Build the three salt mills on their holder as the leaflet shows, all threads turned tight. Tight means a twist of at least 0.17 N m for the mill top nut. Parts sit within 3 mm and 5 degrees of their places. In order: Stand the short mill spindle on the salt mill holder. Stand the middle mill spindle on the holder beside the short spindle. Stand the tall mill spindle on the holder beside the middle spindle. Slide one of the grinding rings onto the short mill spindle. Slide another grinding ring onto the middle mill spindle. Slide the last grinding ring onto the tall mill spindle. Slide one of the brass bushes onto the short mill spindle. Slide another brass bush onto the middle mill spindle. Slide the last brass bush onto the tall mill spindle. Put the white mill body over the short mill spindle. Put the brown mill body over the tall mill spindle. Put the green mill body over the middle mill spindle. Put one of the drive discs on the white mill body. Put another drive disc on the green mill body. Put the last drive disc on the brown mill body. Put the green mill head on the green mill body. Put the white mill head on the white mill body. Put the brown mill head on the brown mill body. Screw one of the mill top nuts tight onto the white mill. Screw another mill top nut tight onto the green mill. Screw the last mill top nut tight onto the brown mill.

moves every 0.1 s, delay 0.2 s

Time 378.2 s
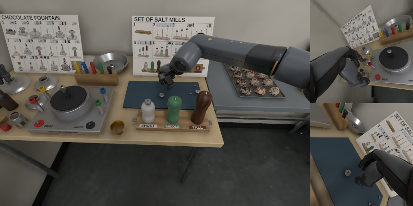C548 R513612377504600502455500589032t517523624i526571624m506571624r487541567e592547302 L389571328500600499547499412056t517490624i527417625m506417624r487460566e386512219 E500549

R496505498
hold
hold
hold
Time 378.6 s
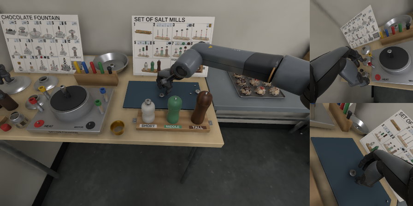C548 R511617376500600501452499588032t517522624i526571624m506571624r487541567e592550302 L390571328500600499547499412056t517490624i527417625m506417624r487460566e387512219 E500549

R501500500
R497504498500500501500
R491511496
R490515495
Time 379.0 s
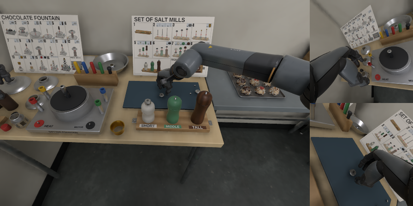C548 R511617376500600501452499588032t517522624i526571624m506571624r487541567e592550302 L389571328500600499547499412056t517490624i527417625m506417624r487460566e386512219 E500549

R493516496
R497512498
R499506499
hold
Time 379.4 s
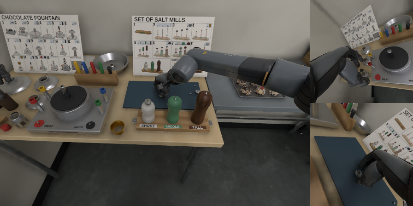C548 R507623374499600501452499588032t517522624i526571624m506571624r487541567e590553303 L390571328500600499547499412056t517490624i527417625m506417624r487460566e387512219 E500549

hold
hold
Rt500506500i500496501m500496501
hold
Ri500495500m500496500
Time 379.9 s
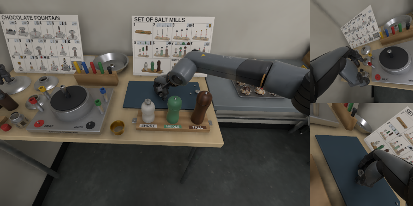C548 R507624374499600501452499588032t517523624i526571624m506571624r487541567e590554304 L389571328500600499547499412056t517490624i527417625m506417624r487460566e387512219 E500549

R500501501t500506500i499493500m500494500 L500500500
Rt500505500i499493500m500494500
Rt500506500i499494500m500495500
Rt501505499i500497499m500499499
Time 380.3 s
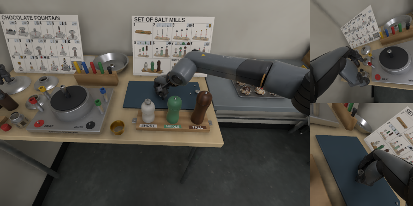C548 R507624374499600501452499588022t517527624i525565625m506566625r487541567e590554304 L389571328500600499547499412056t517490624i527417625m506417624r487460566e386512219 E500549

Rt501511497i500495498m500497498r500500498
Rt502517494i499493497m500494497r500500497
Rt502518494i499492497m500493497
R500495500t502518495i499490497m500492497r500500497
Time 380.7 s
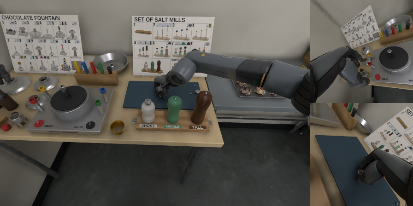C548 R507624374499600501453499588018t517528624i525562625m506563625r487541567e590553304 L389571328500600499547499412056t517490624i527417625m506417624r487460566e387512219 E500549

R501484500t502517495r500500497
R502472497r500500497
R503465489r500500497
R504461482500499500500
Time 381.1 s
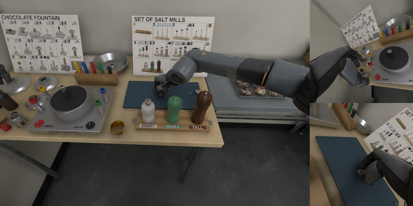C548 R507621374500600501453499588016t516530624i525562625m506563625r487541563e590552303 L389571328500600499547499412056t517490624i527417625m506417624r487460566e387512219 E500549

R506459478500498500500r500500497
R507457476500497500500
R508457475
R508460471499498500500r500501498
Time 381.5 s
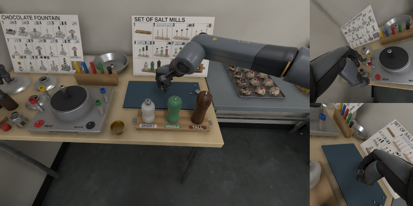C548 R509605367499600502451498587016t516530624i525562625m506563625r487541560e597544299 L389571328500600499547499412056t517490624i527417625m506417624r487460566e387512219 E500549

R509465466499498500500
R511471461499497500500
R512478458r500502499
R510490463499498500500
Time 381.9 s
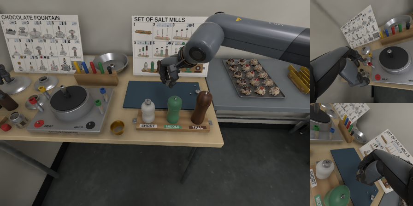C548 R513589355499600502448498586016t516530624i525562625m506563625r487541557e605536291 L389571328500600499547499412056t517490624i527417625m506417624r487460566e387512219 E500549

R506504475
R503510488
hold
hold
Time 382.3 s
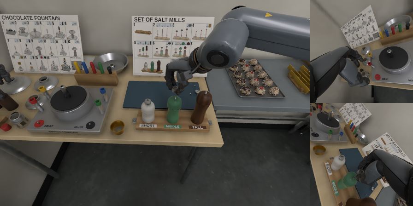C548 R517584340499600502446498584016t516530624i525562625m506563625r486543556e612533282 L389571328500600499547499412056t517490624i527417625m506417624r487460566e386512219 E500549

hold
hold
hold
R501504498
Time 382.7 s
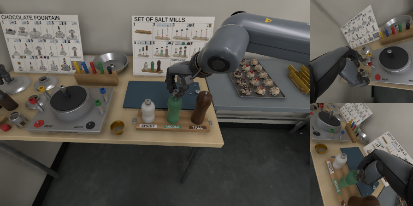C548 R517586339499600501446499584016t516530624i525562625m506563625r486543556e613533281 L389571328500600499547499412056t517490624i527417625m506417624r487460566e387512219 E500549

R501508496
R501508497
R501506499
R500504500
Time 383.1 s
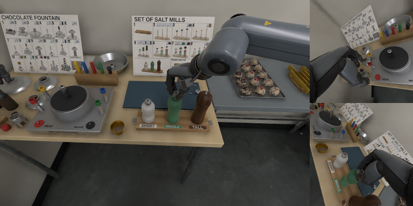C548 R517587338499600501446499584016t516530624i525562625m506563625r486543556e613533281 L389571328500600499547499412056t517490624i527417625m506417624r487460566e387512219 E500549

hold
hold
hold
R500500499
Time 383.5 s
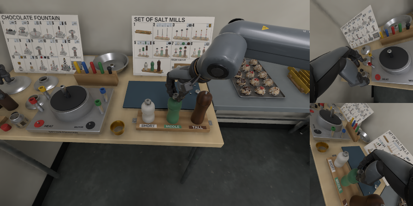C548 R518589338499600501446499584016t516530624i525562625m506563625r486543556e613534281 L389571328500600499547499412056t517490624i527417625m506417624r487460566e387512219 E500549

R500501499499502500500
R500501500499515500500
R499499501500528500500
R498499500500534500500
R497500500500535499500
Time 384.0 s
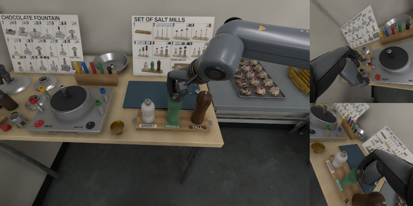C548 R517590338499600500459499591016t516530624i525562625m506563625r486543556e612534282 L389571328500600499547499412056t517490624i527417625m506417624r487460566e386512219 E500549

R497500500500535499500e473493527
R498499501500536500500
R498500501500536500500
R498500501500536499500
